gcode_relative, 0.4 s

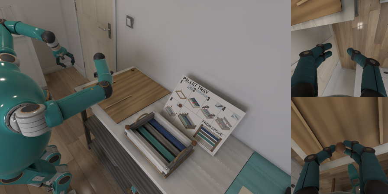R 522 69 891, 1 -1 -100, -30 -95 1, 17, tips 0 -17 145, 12 17 146, -12 17 146. L 402 316 997, 36 8 -93, -92 21 -33, 38, tips 0 28 145, 12 -27 147, -12 -27 147. Base. Camera 60 -817 1683, 54 53 -66, 75 -65 10

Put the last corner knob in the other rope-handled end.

T1 G91 G1 X0.0 Y0.0 Z0.0 A0.0 B0.0 C0.0 S2.1
T2 G91 G1 X0.0 Y0.0 Z0.0 A0.0 B0.0 C0.0 S37.9
M100 (base) 16.0 24.4 -9.7
